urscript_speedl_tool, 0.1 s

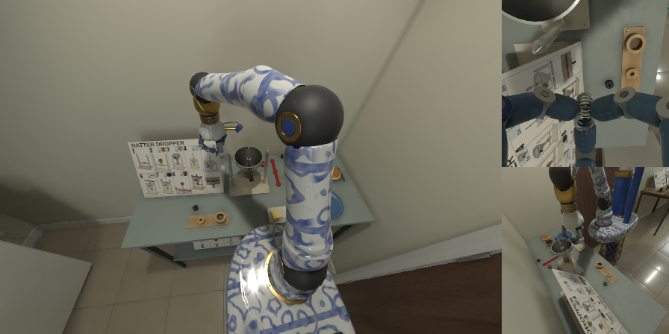R -132 469 451, -2 100 0, -48 -1 -88, 11, tips 0 -15 132, 12 7 132, -10 6 131. Base. Camera 805, 0 78 63, 100 0 0

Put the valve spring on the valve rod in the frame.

speedl(in_tool([0.120, -0.177, -0.095, 0.04, 0.03, 0.19]), a=5)
rq_move(255)
set_thumb([0.000, 0.000, 0.000])
set_index([0.000, 0.000, 0.000])
set_middle([0.000, 0.000, 0.000])
set_base([0.000, 0.000, 0.00])
